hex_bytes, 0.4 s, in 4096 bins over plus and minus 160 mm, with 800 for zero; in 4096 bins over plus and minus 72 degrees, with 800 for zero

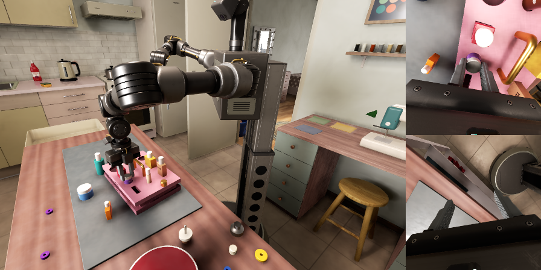R -259 371 1180, 0 100 0, 100 0 5, 80. L -289 474 621, 0 100 0, 70 0 71, 28. Base. Camera 1413, 1 43 90, 100 -2 0

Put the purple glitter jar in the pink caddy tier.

80080080080080080045C8007FE8328008008009BF800800800
